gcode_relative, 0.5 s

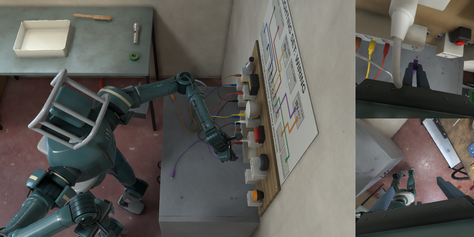R 322 -252 1341, 0 0 -100, 0 -100 0, 110. L 570 323 1025, 44 21 -87, 44 -90 1, 10. Base. Camera 671 -365 2421, -26 46 -85, 88 47 -1

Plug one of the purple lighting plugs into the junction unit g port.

T2 G91 G1 X-1.3 Y1.9 Z-6.3 A0.0 B0.0 C0.0 S0.0
